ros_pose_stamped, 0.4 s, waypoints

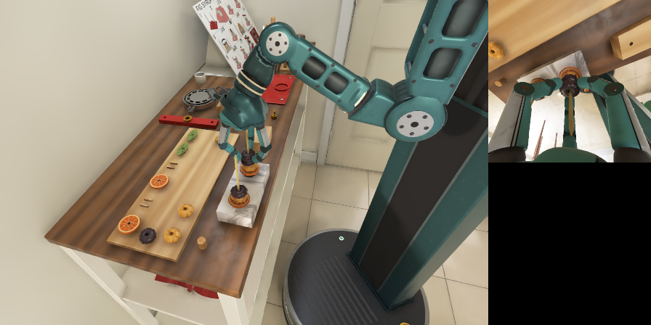R 339 -152 945, 0 0 -100, -100 2 0, 30, tips 0 -22 152, 20 12 152, -21 12 152. Base. Camera 478 296 1356, -20 -70 -69, -94 34 -7
pose: {position: {x: 0.3386, y: -0.1521, z: 0.9452}, orientation: {x: 0.699, y: -0.715, z: 0.000, w: 0.000}}
gripper: {position: 0.0300}
thumb: {thumb_x: 0.0000, thumb_y: -0.0223, thumb_z: 0.1521}
index: {index_x: 0.0203, index_y: 0.0117, index_z: 0.1521}
middle: {middle_x: -0.0209, middle_y: 0.0121, middle_z: 0.1522}
base: {forward: 0.0000, left: 0.0000, turn_left: 0.000}

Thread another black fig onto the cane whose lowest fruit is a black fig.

pose: {position: {x: 0.3386, y: -0.1520, z: 0.9696}, orientation: {x: 0.699, y: -0.715, z: 0.001, w: 0.000}}
gripper: {position: 0.0333}
thumb: {thumb_x: 0.0000, thumb_y: -0.0235, thumb_z: 0.1521}
index: {index_x: 0.0214, index_y: 0.0123, index_z: 0.1521}
middle: {middle_x: -0.0221, middle_y: 0.0126, middle_z: 0.1523}
base: {forward: -0.0002, left: 0.0000, turn_left: 0.000}
